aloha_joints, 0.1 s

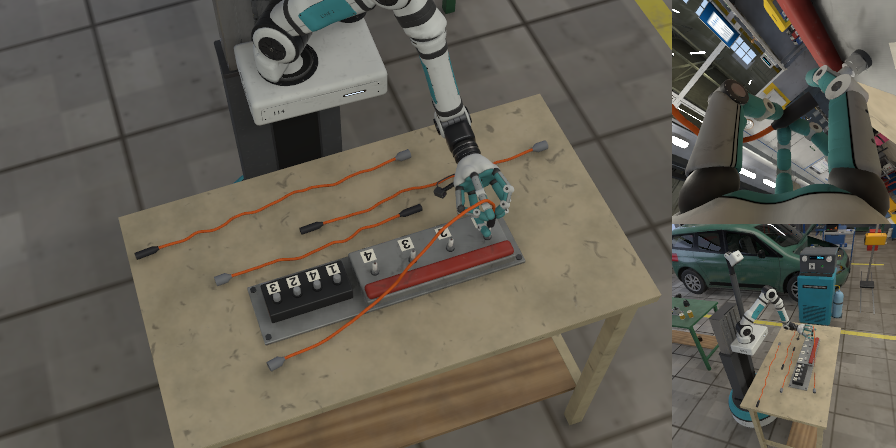R joints -51 41 123 -128 69 82, 565 330 932, 98 4 -19, -2 100 8, 13, tips 0 -16 133, 51 -17 152, 8 12 133, -8 11 131, -61 -20 155. Torso joints 654. Base. Camera 1540 -232 2618, -53 11 -84, 28 96 -4
[-0.890, 0.723, 2.145, -2.231, 1.206, 1.439, 0.08, 0.000, -0.016, 0.133, 0.051, -0.017, 0.152, 0.008, 0.012, 0.133, -0.008, 0.011, 0.131, -0.061, -0.020, 0.155, 0.654, 0.000, 0.000, 0.000]

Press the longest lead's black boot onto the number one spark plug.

[-0.890, 0.728, 2.144, -2.233, 1.207, 1.444, 0.00, 0.000, -0.007, 0.125, 0.051, -0.017, 0.152, 0.006, 0.005, 0.129, -0.005, 0.004, 0.127, -0.061, -0.020, 0.155, 0.654, 0.000, 0.000, 0.000]
